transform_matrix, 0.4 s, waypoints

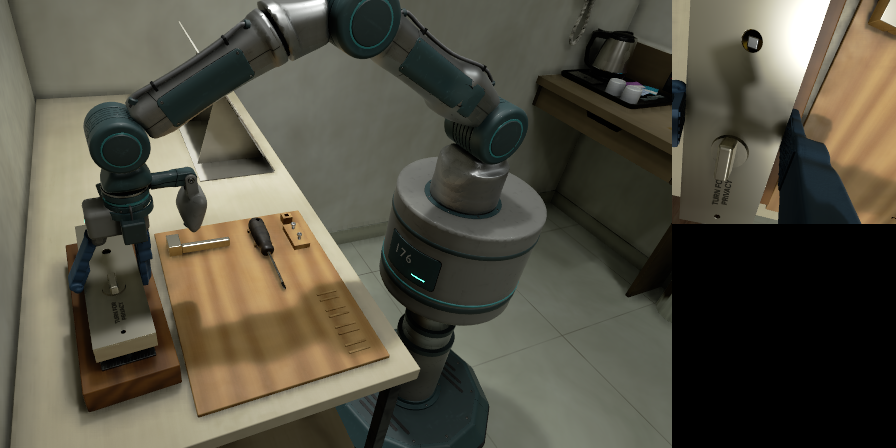R 711 -136 88, 1 0 -100, -98 21 -1, 82. Base. Camera 881 483 658, -56 -58 -59, -77 63 11
matrix: -0.208 -0.978 0.007 0.711 -0.978 0.208 -0.004 -0.136 0.002 -0.007 -1.000 0.088; gripper: 0.082
base: 0.000 0.000 0.000

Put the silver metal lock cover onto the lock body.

matrix: -0.208 -0.978 0.000 0.711 -0.978 0.208 -0.003 -0.136 0.003 -0.001 -1.000 0.082; gripper: 0.073
base: 0.000 0.000 0.001
